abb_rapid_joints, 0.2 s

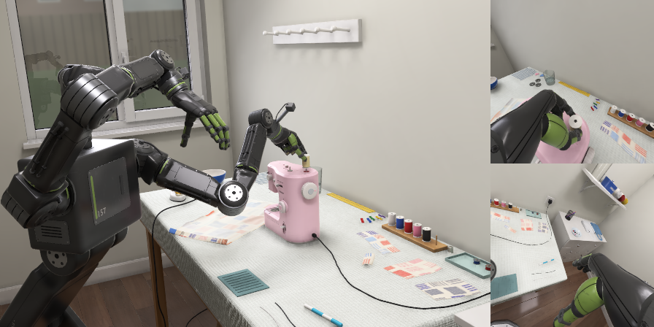R joints 136 7 -82 96 -80 98 -91, 356 66 464, 0 0 -100, 100 0 0, 96, tips 15 -12 123, 21 106 124, 4 106 125, -13 107 122, -28 104 102. L joints 62 9 48 101 -42 -89 31, 460 619 303, 57 9 -82, 14 -99 -2, 12, tips 16 -28 124, 16 -64 126, 6 -46 62, -10 -43 56, -22 -42 51. Torso joints 373. Camera 939 -1101 718, -37 90 -23, 93 36 -6
T_ROB_R: MoveAbsJ [136.1,7.5,-82.1,95.6,-80.1,98.0,-90.5], vmax, fine, tool0;
T_ROB_R: g_MoveTo 96.0;
T_ROB_R: Set_thumb [14.9,-12.0,123.1];
T_ROB_R: Set_index [21.1,105.6,124.2];
T_ROB_R: Set_middle [3.9,106.3,125.3];
T_ROB_R: Set_ring [-12.6,106.7,121.6];
T_ROB_R: Set_little [-28.2,104.3,102.2];
T_ROB_L: MoveAbsJ [62.4,9.5,48.1,100.8,-41.8,-89.3,31.0], vmax, fine, tool0;
T_ROB_L: g_MoveTo 12.3;
T_ROB_L: Set_thumb [15.5,-27.5,124.2];
T_ROB_L: Set_index [16.1,-64.0,125.6];
T_ROB_L: Set_middle [6.5,-45.5,62.5];
T_ROB_L: Set_ring [-10.0,-42.8,56.0];
T_ROB_L: Set_little [-21.9,-42.1,50.6];
Set_torso [372.6];

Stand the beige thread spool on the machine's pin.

T_ROB_L: MoveAbsJ [61.8,9.2,48.5,101.2,-41.5,-89.0,31.0], vmax, fine, tool0;
T_ROB_L: g_MoveTo 0.0;
T_ROB_L: Set_thumb [16.2,-39.9,121.0];
T_ROB_L: Set_index [17.5,-52.0,122.2];
T_ROB_L: Set_middle [6.4,-45.6,62.4];
T_ROB_L: Set_ring [-10.1,-43.0,55.9];
T_ROB_L: Set_little [-21.5,-42.1,50.5];
